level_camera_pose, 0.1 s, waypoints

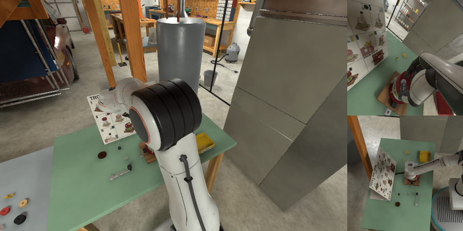R -141 581 588, 4 100 1, 82 -4 57, 7, tips 24 46 155, 25 87 157, 9 62 104, -14 57 94, -30 56 84. Base. Camera 722, 0 63 77, 100 0 0
R465645397504600501582496557007t500500500i500500500m500500500r500500500l500500500 B500500500

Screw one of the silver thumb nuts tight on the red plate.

R465645398501600504523496597008m500499501r500500499
